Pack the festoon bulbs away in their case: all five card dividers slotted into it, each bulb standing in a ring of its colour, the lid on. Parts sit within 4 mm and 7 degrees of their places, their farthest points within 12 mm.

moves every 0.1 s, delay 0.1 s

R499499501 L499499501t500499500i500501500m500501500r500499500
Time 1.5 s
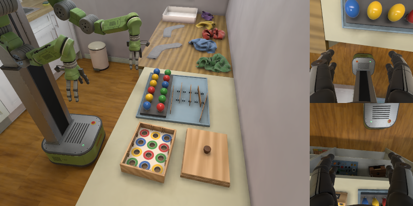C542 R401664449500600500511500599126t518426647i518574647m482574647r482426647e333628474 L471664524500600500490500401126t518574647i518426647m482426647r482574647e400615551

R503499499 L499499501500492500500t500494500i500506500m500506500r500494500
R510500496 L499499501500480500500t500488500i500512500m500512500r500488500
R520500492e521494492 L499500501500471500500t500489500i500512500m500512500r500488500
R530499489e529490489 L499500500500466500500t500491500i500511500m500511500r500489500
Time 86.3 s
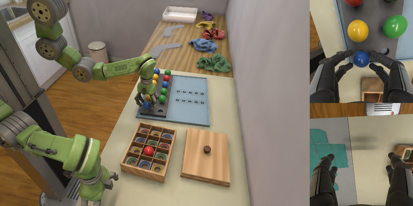C542 R460664312500600500523500597126t518426647i518574647m482574647r482426647e394622346 L491684443499600500596501472042t519529646i518471646m482471646r482529646e415633451

L499503501i500504500
Lt500496500i500504500m500505500r500496500
Lt500496500i500504500m500504500r500496500
Lt499500500i500501500m500501500r500500501
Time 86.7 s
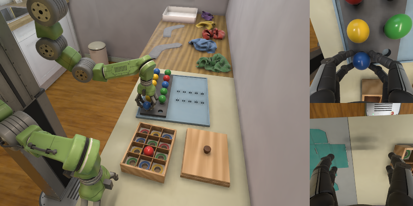C542 R460664312500600500523500597126t518426647i518574647m482574647r482426647e394622346 L490685444499600500596501472032t519524646i518476646m482476647r482525646e415634451

Lt500498499i500504499m500505498r500495499
L499498500t500496498i500508497m500509497r500491497
L499495500t500498500i500504499m500505499r500495499
L499491500t500498500m500506499r500495499
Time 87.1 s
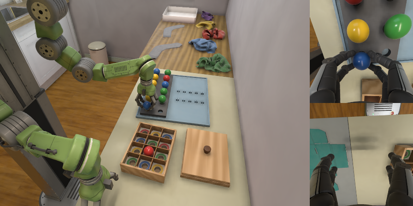C542 R460664312500600500523500597126t518426647i518574647m482574647r482426647e394622346 L490685444499600500596501472027t519522645i518479645m482477646r482524646e415634451

L499486500t500497499i500504499m500507498r500493498
L500480500t500496499i500505499m500508498r500492498
L499473498
L499468493
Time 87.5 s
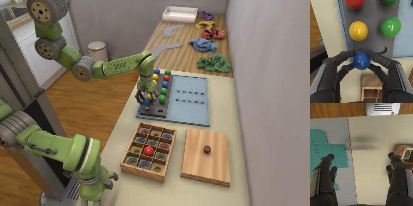C542 R460664312500600500523500597126t518426647i518574647m482574647r482426647e394622346 L491678443499600500596501472027t519522646i518479646m482478646r482524646e415632451

L499469479i500506499r500492498
Re501501500 L499474465t500495498i500507498m500510497r500491497e509483490
Re501502500 L500484455t500497499i500505498m500507498r500493498e509486487
L499494450
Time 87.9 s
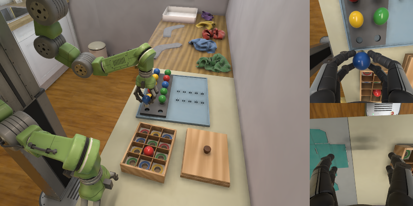C542 R460664312500600500523500597126t518426647i518574647m482574647r482426647e394622346 L491666432499600500596501472026t519521646i518479646m482478646r482523646e418626448

L498500448i500505498m500508498r500492498
L499500448t500495498i500507498m500510497r500491497
L499500449i500508498m500511497r500489497
L499499449t499494498i500509497
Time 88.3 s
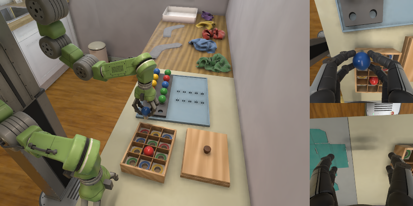C542 R460664311500600500523500597126t518426647i518574647m482574647r482426647e394623346 L491666409499600501596501472026t519521645i518479645m482478646r482523646e423624441

L498499448
L498499448
L499499449
L499499449
